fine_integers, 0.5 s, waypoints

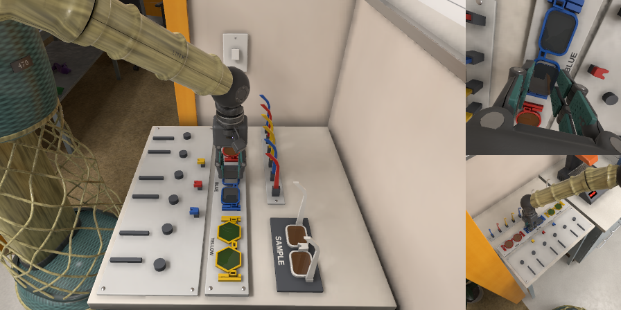R 777 18 45, 0 0 -100, -95 -33 0, 37. Base. Camera 990 -554 592, -26 72 -64, 94 34 0
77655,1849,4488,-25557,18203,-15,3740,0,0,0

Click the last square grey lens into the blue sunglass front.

77666,1785,3470,-25536,18222,-24,3262,-3,0,-3
